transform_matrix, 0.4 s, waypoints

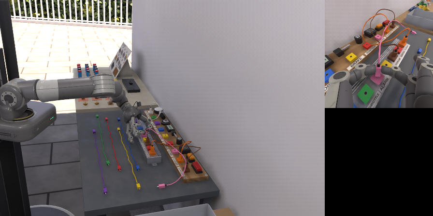R 586 334 77, 74 -38 -56, -46 -89 0, 10, tips 0 -19 158, 30 101 174, 0 14 159, -30 100 174. Base. Camera 910 -1108 863, -15 91 -39, 98 19 6
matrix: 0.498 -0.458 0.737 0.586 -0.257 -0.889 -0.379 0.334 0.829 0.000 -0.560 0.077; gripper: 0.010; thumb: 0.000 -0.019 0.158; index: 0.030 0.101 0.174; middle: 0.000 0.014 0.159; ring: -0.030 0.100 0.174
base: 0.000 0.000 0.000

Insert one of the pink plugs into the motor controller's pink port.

matrix: 0.498 -0.457 0.737 0.575 -0.256 -0.889 -0.379 0.341 0.828 0.000 -0.560 0.076; gripper: 0.000; thumb: 0.000 -0.016 0.157; index: 0.030 0.104 0.172; middle: 0.000 0.010 0.158; ring: -0.030 0.103 0.172
base: 0.000 0.000 0.001
